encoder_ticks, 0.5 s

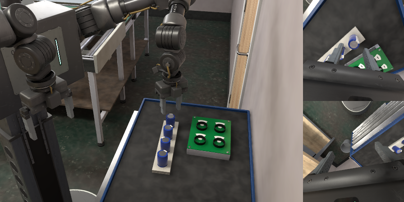R joints 125 22 -91 132 -76 31 -156, 366 -127 263, 0 0 -100, 0 100 0, 110. L joints 116 43 -126 122 -65 7 140, 446 312 101, 0 0 -100, 41 91 0, 54. Torso joints 840. Base. Camera 999 -460 799, -53 63 -57, 77 64 -1
3466,2296,1008,3553,1189,2404,276,110,3373,2541,609,3441,1305,2127,3642,54,840,0,0,2048

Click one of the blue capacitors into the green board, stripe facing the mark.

3467,2295,1008,3551,1189,2405,275,110,3310,2550,635,3429,1297,2084,3630,54,840,0,0,2048
